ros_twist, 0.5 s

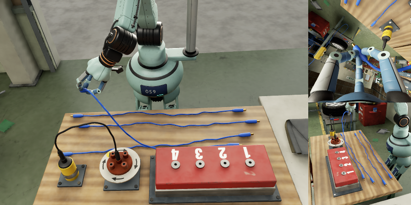R 431 -222 326, 4 -67 -74, 99 10 -4, 9, tips 0 -10 144, 14 6 145, -12 6 145. Base. Camera 1177 102 960, -72 -7 -69, -3 100 -7

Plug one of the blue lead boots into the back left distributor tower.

twist: {linear: {x: 0.063, y: 0.103, z: 0.080}, angular: {x: 0.02, y: -0.42, z: -0.57}}
gripper: {position: 0.000}
thumb: {thumb_x: 0.000, thumb_y: -0.002, thumb_z: 0.002}
index: {index_x: -0.002, index_y: 0.001, index_z: -0.002}
middle: {middle_x: 0.000, middle_y: 0.000, middle_z: 0.000}
cmd_vel: {linear: {x: 0.000, y: 0.000}, angular: {z: 0.000}}
